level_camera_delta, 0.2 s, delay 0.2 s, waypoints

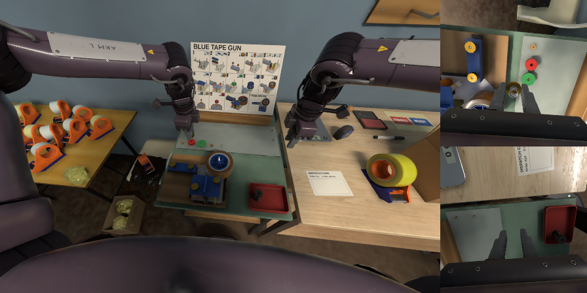R 248 405 330, 1 100 0, -10 0 -100, 25. L -120 440 397, 0 100 0, 10 0 100, 27. Base. Head 6 53. Camera 1438, 0 80 60, 100 0 0

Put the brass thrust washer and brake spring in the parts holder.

R501501500500500500500 L458508534500499500492 B500500500 E501500
